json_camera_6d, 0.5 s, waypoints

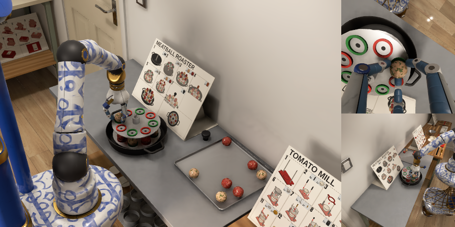R -214 13 1843, -1 80 61, -58 -50 65, 38, tips 0 -26 146, 24 13 146, -24 14 146. Base. Camera 1235, 0 -79 -61
{"arm": {"position": [-0.214, 0.013, 1.843], "rotation": [-0.817, 0.341, -0.466, -0.577, -0.501, 0.645], "gripper": 0.038, "thumb": [0.000, -0.026, 0.146], "index": [0.024, 0.013, 0.146], "middle": [-0.024, 0.014, 0.146]}, "base": [0.000, 0.000, 0.000]}

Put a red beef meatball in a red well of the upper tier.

{"arm": {"position": [-0.212, -0.004, 1.828], "rotation": [-0.817, 0.341, -0.466, -0.577, -0.501, 0.645], "gripper": 0.044, "thumb": [0.000, -0.030, 0.146], "index": [0.025, 0.015, 0.146], "middle": [-0.026, 0.015, 0.146]}, "base": [0.000, 0.000, 0.000]}
